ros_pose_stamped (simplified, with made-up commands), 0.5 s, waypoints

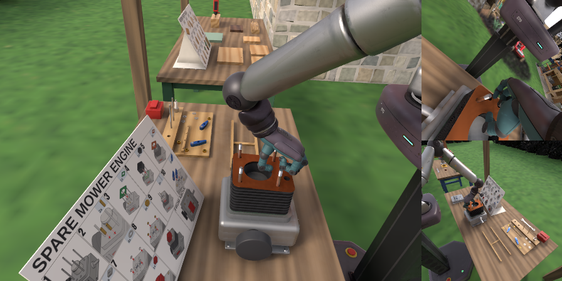R 382 52 174, 2 8 -100, -100 1 -1, 19, tips 16 22 107, 17 69 107, 6 44 71, -10 41 62, -22 40 56. Base. Camera 530 558 628, 3 -81 -59, -100 -6 3
pose: {position: {x: 0.3822, y: 0.0521, z: 0.1742}, orientation: {x: -0.704, y: 0.709, z: 0.024, w: 0.034}}
gripper: {position: 0.0191}
thumb: {thumb_x: 0.0164, thumb_y: 0.0221, thumb_z: 0.1071}
index: {index_x: 0.0172, index_y: 0.0687, index_z: 0.1066}
middle: {middle_x: 0.0062, middle_y: 0.0435, middle_z: 0.0708}
ring: {ring_x: -0.0099, ring_y: 0.0406, ring_z: 0.0624}
little: {little_x: -0.0217, little_y: 0.0401, little_z: 0.0561}
base: {forward: 0.0000, left: 0.0000, turn_left: 0.000}

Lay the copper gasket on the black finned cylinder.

pose: {position: {x: 0.3810, y: 0.0517, z: 0.2017}, orientation: {x: -0.703, y: 0.710, z: 0.024, w: 0.035}}
gripper: {position: 0.0209}
thumb: {thumb_x: 0.0163, thumb_y: 0.0229, thumb_z: 0.1059}
index: {index_x: 0.0160, index_y: 0.0732, index_z: 0.1086}
middle: {middle_x: 0.0063, middle_y: 0.0436, middle_z: 0.0743}
ring: {ring_x: -0.0099, ring_y: 0.0406, ring_z: 0.0656}
little: {little_x: -0.0215, little_y: 0.0401, little_z: 0.0584}
base: {forward: 0.0000, left: 0.0001, turn_left: 0.000}
